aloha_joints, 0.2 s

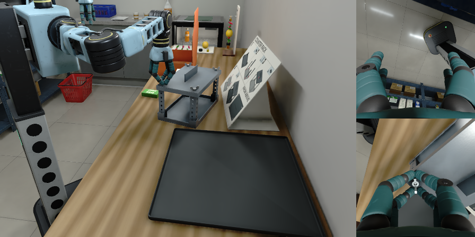R joints 83 96 -74 128 -84 97 -134, 340 -371 1031, 0 0 -100, 97 -23 0, 0, tips 18 -7 131, 19 6 131, -19 8 131, -19 -7 131. L joints 154 74 -117 128 -56 107 -64, 311 270 1173, 0 0 -100, -48 -88 0, 112, tips 19 66 131, 19 -66 131, -19 -66 131, -19 66 131. Torso joints 717. Base. Camera -192 -1187 1404, 52 70 -49, 80 -60 0
[2.683, 1.285, -2.047, 2.230, -0.969, 1.864, -1.113, 1.00, 0.019, 0.066, 0.131, 0.019, -0.066, 0.131, -0.019, -0.066, 0.131, -0.019, 0.066, 0.131, 1.443, 1.669, -1.285, 2.241, -1.465, 1.688, -2.331, 0.00, 0.018, -0.007, 0.131, 0.019, 0.006, 0.131, -0.019, 0.008, 0.131, -0.019, -0.007, 0.131, 0.717, 0.000, 0.000, 0.000]

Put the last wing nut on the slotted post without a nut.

[2.682, 1.284, -2.047, 2.230, -0.969, 1.863, -1.113, 1.00, 0.019, 0.066, 0.131, 0.019, -0.066, 0.131, -0.019, -0.066, 0.131, -0.019, 0.066, 0.131, 1.417, 1.671, -1.262, 2.233, -1.464, 1.683, -1.731, 0.00, 0.018, -0.001, 0.128, 0.019, -0.004, 0.126, -0.019, -0.007, 0.125, -0.019, 0.006, 0.124, 0.717, 0.000, 0.000, 0.000]
